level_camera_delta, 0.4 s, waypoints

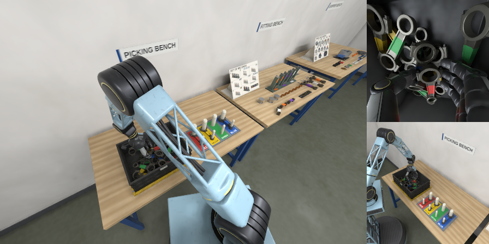R -240 816 476, 32 95 -7, -36 19 91, 59, tips 0 -38 175, 30 38 177, 0 44 178, -30 44 177. Base. Camera 1669, 0 73 68, 100 0 0

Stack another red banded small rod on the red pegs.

R503494497498500500485t500523494i500487498m500475495r500484498 B500500500
